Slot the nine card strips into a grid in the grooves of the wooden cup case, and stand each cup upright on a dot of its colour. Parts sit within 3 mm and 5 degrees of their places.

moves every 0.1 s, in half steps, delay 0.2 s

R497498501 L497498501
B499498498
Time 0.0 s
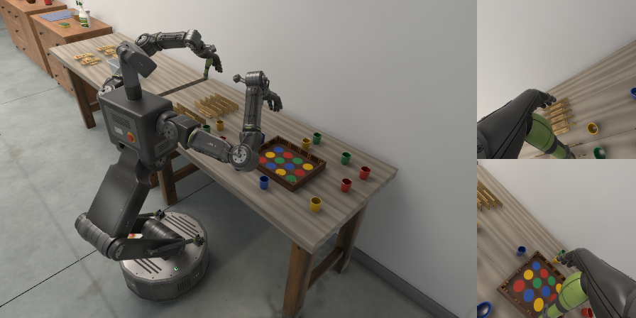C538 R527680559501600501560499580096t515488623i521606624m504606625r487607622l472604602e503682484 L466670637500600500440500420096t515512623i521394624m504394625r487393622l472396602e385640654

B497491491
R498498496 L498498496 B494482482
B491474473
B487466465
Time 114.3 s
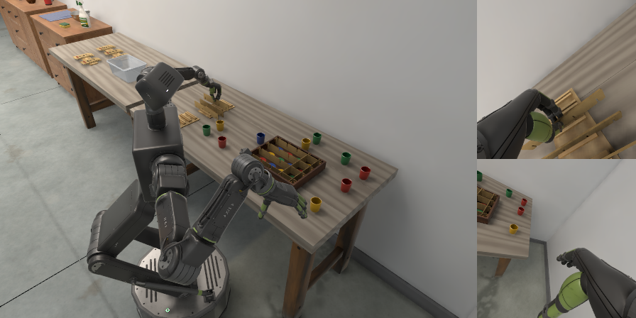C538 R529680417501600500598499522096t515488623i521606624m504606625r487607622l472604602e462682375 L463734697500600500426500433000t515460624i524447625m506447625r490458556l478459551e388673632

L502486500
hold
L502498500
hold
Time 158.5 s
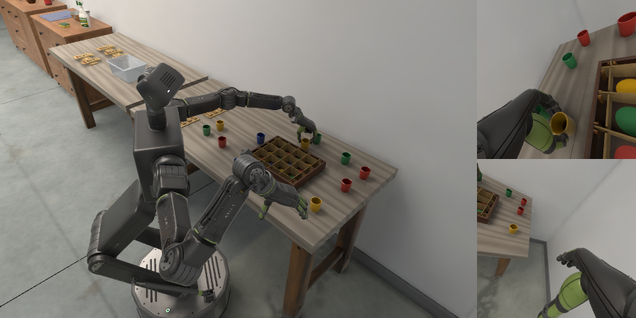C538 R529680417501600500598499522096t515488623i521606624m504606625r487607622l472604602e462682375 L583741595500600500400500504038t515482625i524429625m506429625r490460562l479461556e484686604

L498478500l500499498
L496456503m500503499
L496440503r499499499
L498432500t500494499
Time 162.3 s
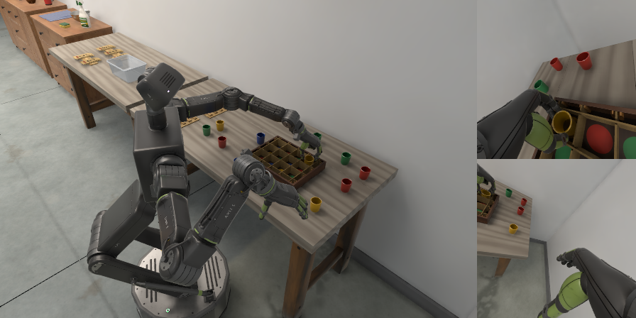C538 R529680417501600500598499522096t515488623i521606624m504606625r487607622l472604602e462682375 L581737556501600500400501504035t515481625i524429626m506433624r490458558l479459552e489681595

Lt500495499i500505499
Lt500498500i500502500m500501500
Lt500501500i500499500m500499500
L498498500500498500500t500503500i500496500m500496500
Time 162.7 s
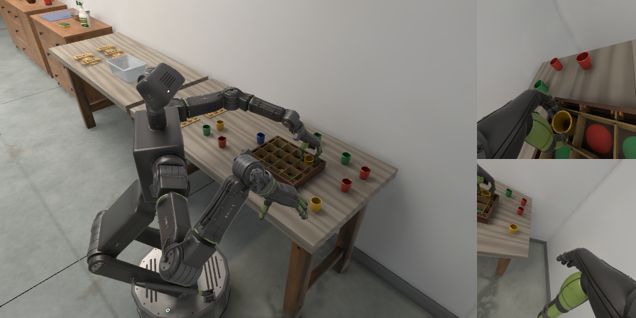C538 R529680417501600500598499522096t515488623i521606624m504606625r487607622l472604602e462682375 L581737556501600500400501504036t515482625i524429626m506433624r490458558l479459552e489681595

Lt500505500i500495500m500494500
L498498502502498500500t500515499i500483499m500481500r500500502l500502502
L498494502t500516500i500481500m500478501r500500504l500501504
L498484500t500511500r500501504
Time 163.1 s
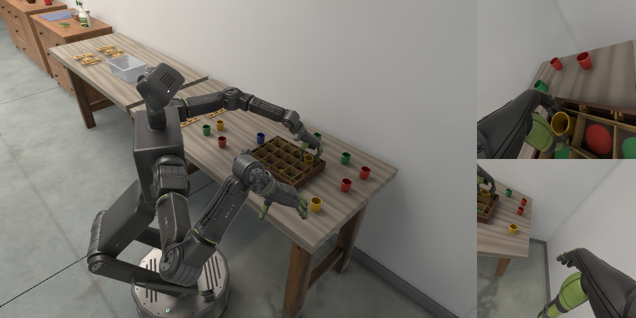C538 R529680417501600500598499522096t515488623i521606624m504606625r487607622l472604602e462682375 L581738556500600501400500502050t515488625i524422626m506425625r490458558l479459553e489681595

L494472499r499500503l500500503
L478458490e494472511
L456450480r500500502l500500502e489464520
L430462464r500500502e481468530
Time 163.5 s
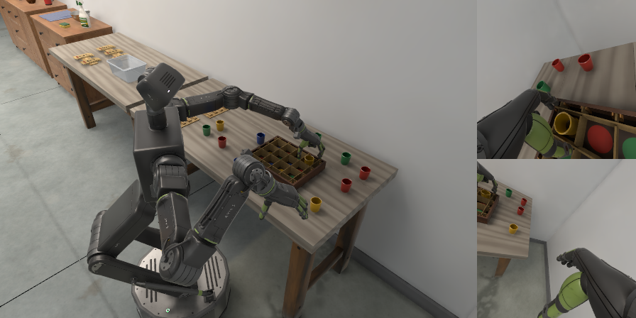C538 R529680417501600500598499522096t515488623i521606624m504606625r487607622l472604602e462682375 L579732555501600501400501502077t515499625i524407626m506408625r490459563l478460557e489678596

L410482453l500500501e477478533
L403490448r500501501e479482528
L401492447498500502500r500501501e485484519
L401494447l501501501e490486512
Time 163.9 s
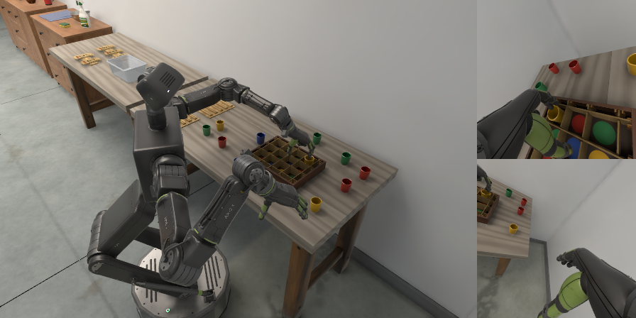C538 R529680417501600500598499522096t515488623i521606624m504606625r487607622l472604602e462682375 L561727545501600501400501502077t515499625i524407626m506408625r490459565l478460558e484672603

L403498446r500500501e495488505
L403502446r500500501
L403504446500502502500
L412506451
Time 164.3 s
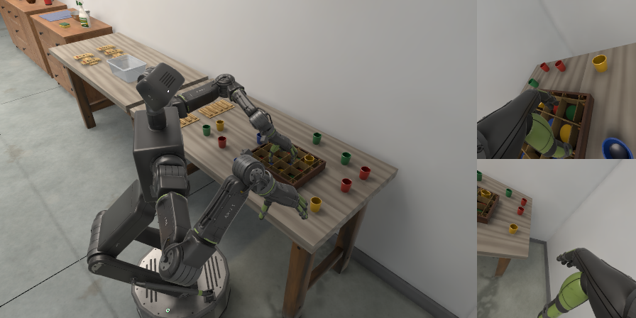C538 R529680417501600500598499522096t515488623i521606624m504606625r487607622l472604602e462682375 L540727534501600500400501502077t515499625i524407626m506408625r490460566l479461559e483670605

L423510459498502500500e513498479
L448516473
L475518486
L489512496
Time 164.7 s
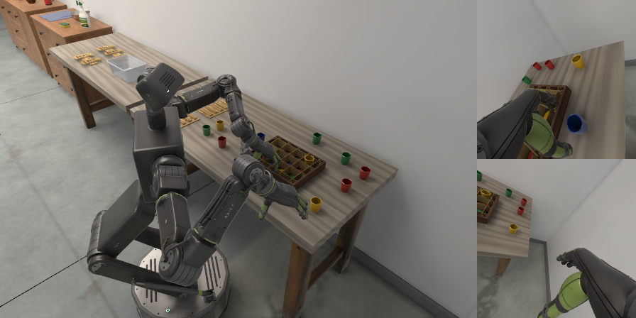C538 R529680417501600500598499522096t515488623i521606624m504606625r487607622l472604602e462681375 L524729525501600500400501503077t515499625i524407626m506408625r490460566l479461559e485670602

hold
hold
hold
L504508499t500489500i500510500m500512500
L509518494
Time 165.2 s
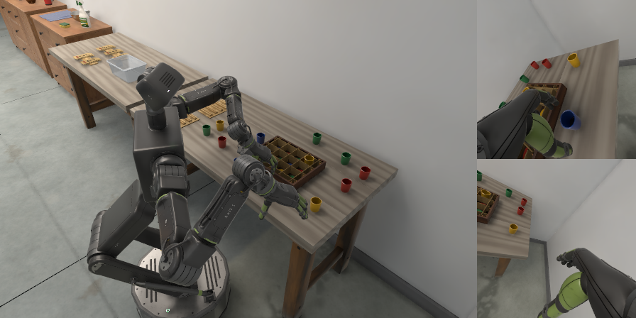C538 R529680417501600500598499522096t515488623i521606624m504606625r487607622l472604602e462681375 L523731524500600500400500504077t515499625i524407626m506408625r490460566l479461559e485671601

L513532492500500502500t500490500i500509500m500512500
L515538493t500491500i500510500m500512500
L508536497t500490500i500511500m500511500
L500526500t500491500i500511500m500506500
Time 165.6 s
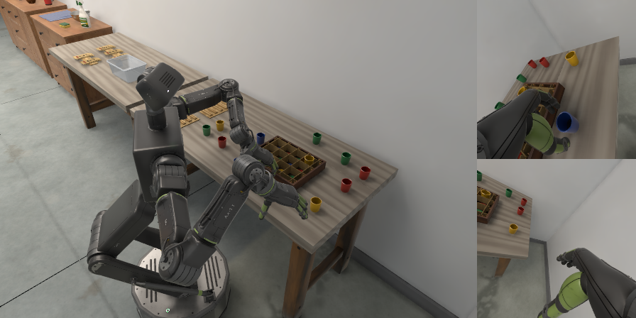C538 R529680417501600500598499522096t515488623i521606624m504606625r487607622l472604602e462682375 L526737522499600500400499504052t515487625i524419626m506422626r490460566l479461559e487675599

L498512500t500496500m500503500
Lt500500499i500502499m500502499
Lt501496499i499502499m500504499r500500497l500500498
Lt501495499
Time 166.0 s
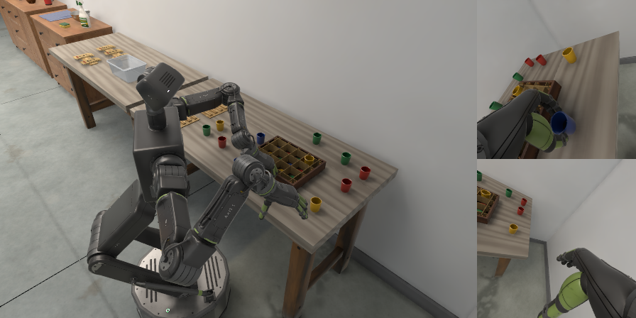C538 R529680417501600500598499522096t515488623i521606624m504606625r487607622l472604602e462681375 L526741522499600500400499504039t514482625i524428626m506429626r490460566l479461559e487677598

Lt501493499i499504499m500504499r500500497l501500497
Lr500500497
Lm500504499r500500497l501499498
L498490502t500493499r500500497l500500498
L498476502i500503500r500500497l500500498
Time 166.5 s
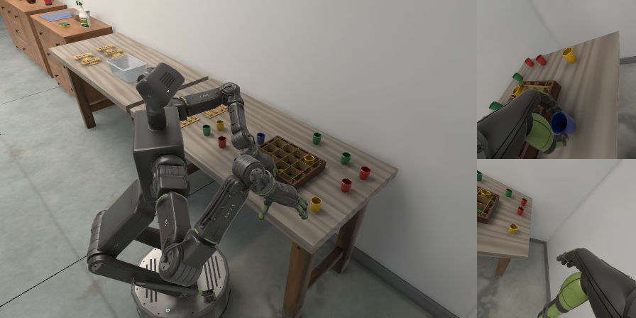C538 R529680417501600500598499522096t515488623i521606624m504606625r487607622l472604602e462681375 L526741522499600500400499504037t515481624i523429625m506430625r490460562l479461556e487678598

L498456502r500499498l500500498e498466498
L496440501r500499498l500499498e496458501
L496432501
L498434500
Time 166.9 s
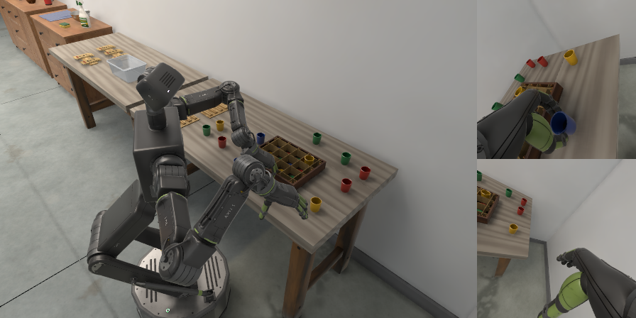C538 R529680417501600500598499522096t515488623i521606624m504606625r487607622l472604602e462682375 L526735522500600500400500504037t515481624i524429626m506430625r490459559l479460554e487672599

L498452502r500499499l500499499
L498470502
L498486500
hold
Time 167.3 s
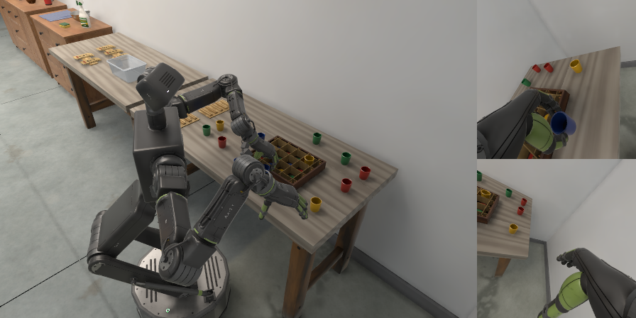C538 R529680417501600500598499522096t515488623i521606624m504606625r487607622l472604602e462681375 L526723522500600500400500504037t515481624i524429626m506430625r490459558l478459552e486667599

hold
L498498502
hold
L504496509
L511492516
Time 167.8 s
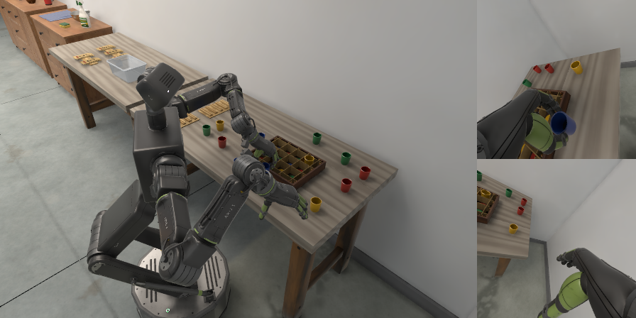C538 R529680417501600500598499522096t515488623i521606624m504606625r487607622l472604602e462682375 L526722522499600500400499504037t515481624i524429626m506430625r490458557l478459552e486666599

L524488530
L538484544
L551486558e479494528
L559490567
